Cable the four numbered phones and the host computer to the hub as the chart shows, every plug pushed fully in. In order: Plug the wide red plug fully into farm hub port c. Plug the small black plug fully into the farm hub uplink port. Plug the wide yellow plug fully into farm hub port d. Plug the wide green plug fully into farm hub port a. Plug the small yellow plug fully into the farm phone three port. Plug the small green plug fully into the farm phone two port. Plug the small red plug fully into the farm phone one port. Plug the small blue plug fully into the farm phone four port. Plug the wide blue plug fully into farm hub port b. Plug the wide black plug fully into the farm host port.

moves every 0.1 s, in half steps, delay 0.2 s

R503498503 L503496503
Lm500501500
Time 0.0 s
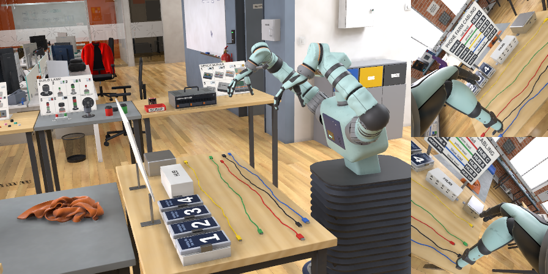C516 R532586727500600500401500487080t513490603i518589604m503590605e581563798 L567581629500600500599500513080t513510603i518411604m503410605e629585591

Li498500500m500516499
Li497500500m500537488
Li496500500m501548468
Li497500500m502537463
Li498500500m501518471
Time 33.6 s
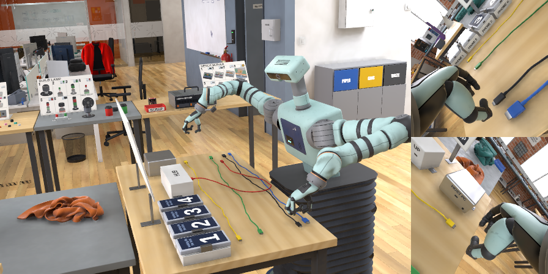C516 R473638757500600500404500473014t514521590i514558591m505537563e539595824 L563661572500600500596500527012t514478590i514443591m505464562e655597593

L501528510t501495499i501504499m500500498
L501524507t500500501i500500501m500500501
L503518503
L501512501
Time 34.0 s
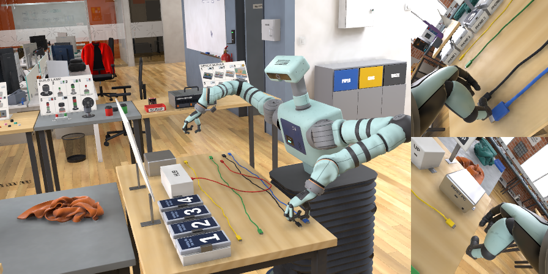C516 R473638757500600500404500473014t514521590i514558591m505537563e539595824 L563668576500600500596500528008t514475589i515446591m505464562e653596591

Lt500502501i500499500e496508496
Lt501503501
hold
Lt502503502
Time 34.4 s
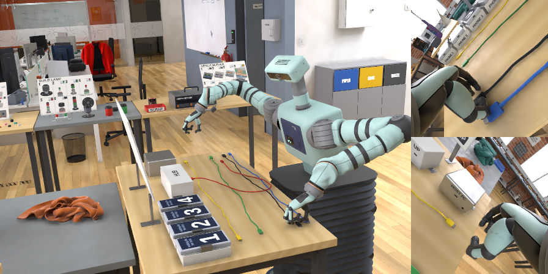C516 R473638757500600500404500473014t514521590i514558591m505537563e539595824 L563670576500600500596500527008t513475589i515445592m505464563e652597590

hold
L507504496500502503500
L509500495t502500502i500503500
L507500496t501497501i500505500
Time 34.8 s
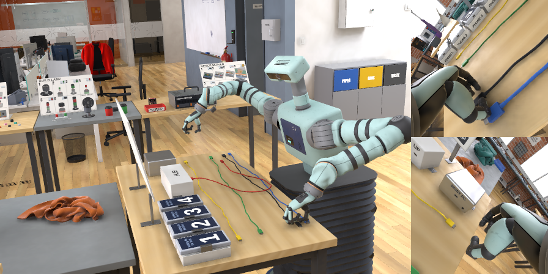C516 R473638757500600500404500473014t514521590i514558591m505537563e539595824 L562670576501600500596499527009t513476589i515445592m505464563e652597590

hold
L504500499t499497501i500505500
Li501505500
Li501505500
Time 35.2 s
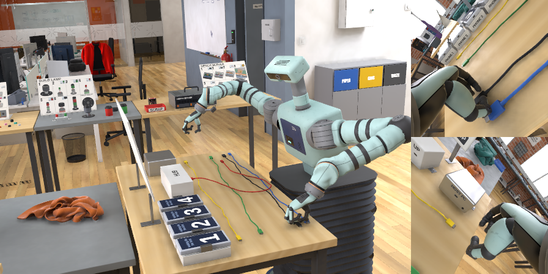C516 R473638757500600500404500473014t514521590i514558591m505537563e539595824 L563670576500600500596500527005t515474590i515448592m506464563e652597591

Lt499502499i500502499
L504498499t500498498i500503497m500500498
L504498499
Lt501496499i501504499m500500497
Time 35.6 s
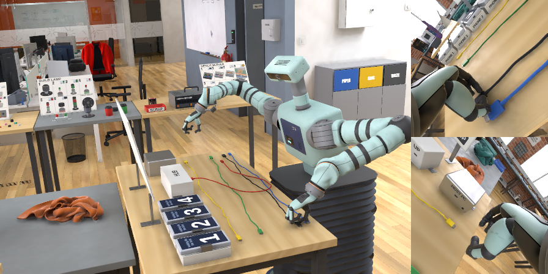C516 R473638757500600500404500473014t514521590i514558591m505537563e539595824 L563670576500600500596500527002t515473591i515452592m506464563e652597591

Lt501495499i501505499m500500497
Li501505498
Lt501494497i501506497m500500497
Lt500495498i500505498m500500499
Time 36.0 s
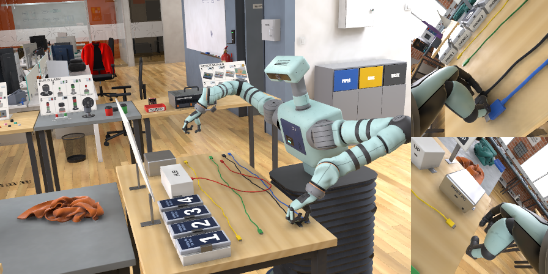C516 R473638757500600500404500473014t514521590i514558591m505537563e539595824 L563670575500600500596500527003t515473590i516452592m506463560e653597591

Lt500498499i500502499
Lt500501500i500499500m500500502
Lt500502500i500498500
Lt500503500i500497500m500500501
Lt500503500i500497500
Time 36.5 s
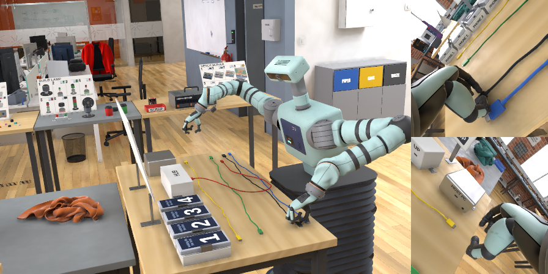C516 R473638757500600500404500473014t514521590i514558591m505537563e539595824 L563670575500600500596500527003t515473590i515452592m506463559e653597591

Lt499507502i499493500
Lt499508501i499493500m500500502
hold
Lt499505500m500500503
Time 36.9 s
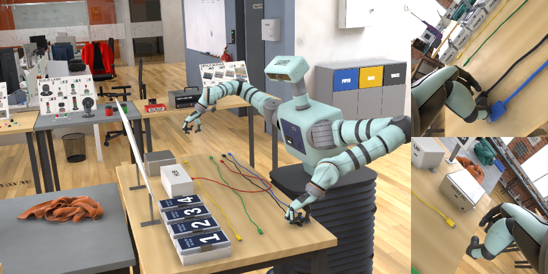C516 R473638757500600500404500473014t514521590i514558591m505537563e539595824 L563670575500600500596500527010t515477591i515447592m506463559e653597591

L503496500
L503486500
L501472499t500499500
L499460493t501496500
